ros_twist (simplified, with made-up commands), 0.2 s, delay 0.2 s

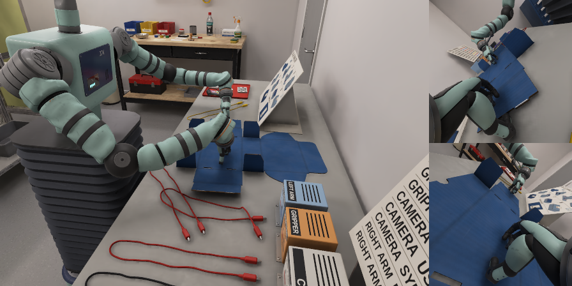R 520 -27 1, 0 0 -100, 17 98 0, 25, tips 13 14 91, 13 66 91, 5 36 62. L 496 278 3, 5 -22 -97, -24 94 -23, 25, tips 13 -14 90, 13 -65 92, 5 -36 62. Base. Camera 584 -822 532, -11 86 -50, 99 13 1

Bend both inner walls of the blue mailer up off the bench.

right_twist: {linear: {x: 0.000, y: 0.002, z: 0.000}, angular: {x: 0.00, y: 0.00, z: 0.00}}
right_gripper: {position: 0.035}
right_thumb: {thumb_x: 0.000, thumb_y: 0.000, thumb_z: 0.000}
right_index: {index_x: 0.000, index_y: 0.000, index_z: 0.000}
right_middle: {middle_x: 0.000, middle_y: 0.000, middle_z: 0.000}
left_twist: {linear: {x: 0.003, y: -0.012, z: -0.004}, angular: {x: 0.00, y: 0.00, z: 0.00}}
left_gripper: {position: 0.025}
left_thumb: {thumb_x: 0.000, thumb_y: 0.000, thumb_z: 0.000}
left_index: {index_x: 0.000, index_y: 0.000, index_z: 0.000}
left_middle: {middle_x: 0.000, middle_y: 0.000, middle_z: 0.000}
cmd_vel: {linear: {x: 0.000, y: 0.000}, angular: {z: 0.00}}
